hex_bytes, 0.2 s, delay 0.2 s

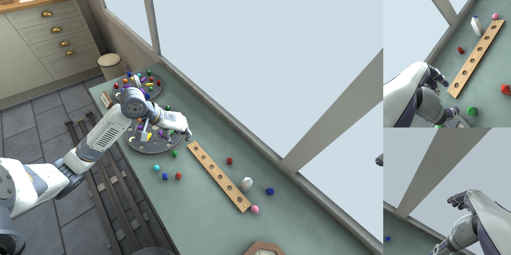R 338 237 155, 0 100 0, 81 0 59, 96, tips 15 -12 123, 21 106 124, 4 106 125, -13 107 122, -28 104 102. L -50 528 347, 5 100 1, -99 5 -14, 29, tips 15 -17 124, 15 -77 125, 6 -44 74, -10 -41 66, -21 -39 59. Camera 632, 0 79 61, 100 1 0

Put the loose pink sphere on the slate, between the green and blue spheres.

800800800800800800000800800800800800800800800800800800800800800800A5B6718157FC7EB650B3C800800800800800800800800800800800800800800800
